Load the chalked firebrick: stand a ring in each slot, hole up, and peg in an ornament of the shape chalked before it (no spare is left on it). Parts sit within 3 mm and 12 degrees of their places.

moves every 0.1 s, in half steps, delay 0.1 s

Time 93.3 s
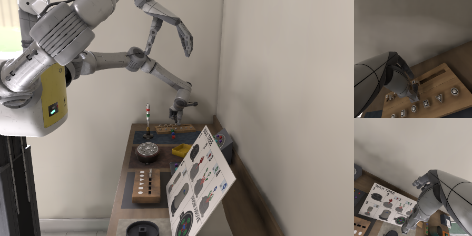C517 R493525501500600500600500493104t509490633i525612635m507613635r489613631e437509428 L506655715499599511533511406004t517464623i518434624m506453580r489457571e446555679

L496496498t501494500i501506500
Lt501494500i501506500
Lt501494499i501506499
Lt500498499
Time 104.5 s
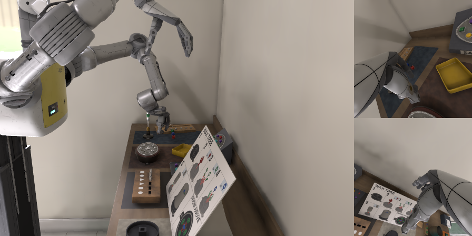C517 R493525501500600500600500493104t509490633i525612635m507613635r489613631e438509428 L489639640508600505461508408010t517468622i518430624m507454580r489457571e448537675

L513498610504468502500e460492533
L513498610504466502500e466492527
L513496610503466499500e471498521
L513498610502466501500
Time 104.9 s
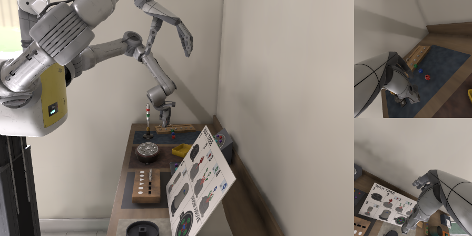C517 R493525501500600500600500493104t509490633i525612635m507613635r489613631e438509428 L492639664506600508484509402010t517468622i518430624m507454580r489457571e440535681

L512498612502468501500
L512498612502468501500
L512498612502466501500
L513500610502466501500
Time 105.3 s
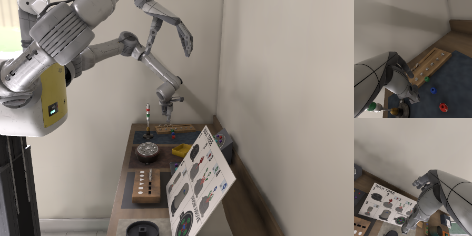C517 R493525501500600500600500493104t509490633i525612635m507613635r489613631e438509428 L495639687502600509507509401010t517468622i518430624m507454580r489457571e435537685

L513508608504468502500
L512516603504470502500
L510528584503474499500
L506540562503480499500
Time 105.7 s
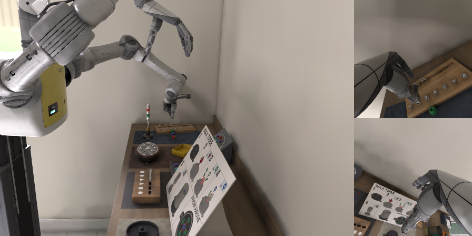C517 R493525501500600500600500493104t509490633i525612635m507613635r489613631e438509428 L497643708498599510529510405010t517468622i518430624m507454580r489457571e437543685

L503540533
L498534512501496498500
L497518501501500498500
hold
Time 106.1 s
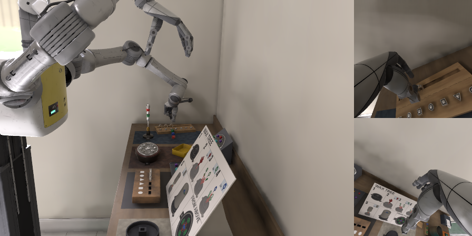C517 R493525501500600500600500493104t509490633i525612635m507613635r489613631e437509428 L498650713498599511533511406010t517468622i518430624m507454580r489457571e439548683

hold
hold
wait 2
L497496496
L498496495
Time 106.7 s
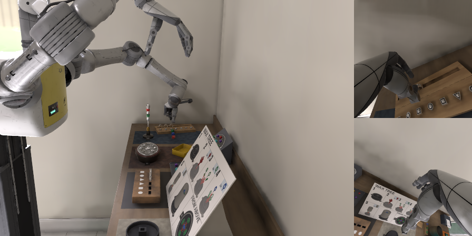C517 R493525501500600500600500493104t509490633i525612635m507613635r489613631e438509428 L498650713498599511533511406010t517468622i518430624m507454580r489457571e440548683

L498496495
Le508498493
hold
hold
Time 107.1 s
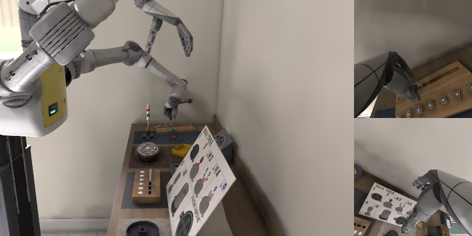C517 R493525501500600500600500493104t509490633i525612635m507613635r489613631e438509428 L498650713498599511533511406010t517468622i518430624m507454580r489457571e440548683

L496506498
L496514498500498500500
L498516499
L498514499
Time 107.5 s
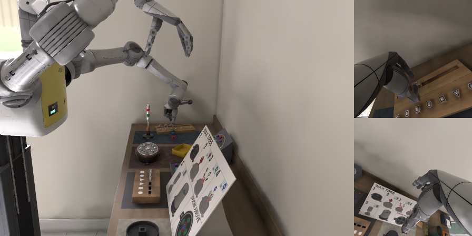C517 R493525501500600500600500493104t509490633i525612635m507613635r489613631e438509428 L498653713498599511534511406010t517468622i518430624m507454580r489457571e441549682

L496510498
L496508498
hold
hold
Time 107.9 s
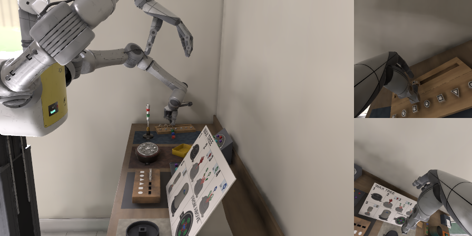C517 R493525501500600500600500493104t509490633i525612635m507613635r489613631e437509428 L498655713498599511534511406010t517468622i518430624m507454580r489457571e442551682

hold
Lt500499500i500502500
Lt501496500i501506500
hold
Lt501496500i501506499
Lt501496500i501506499
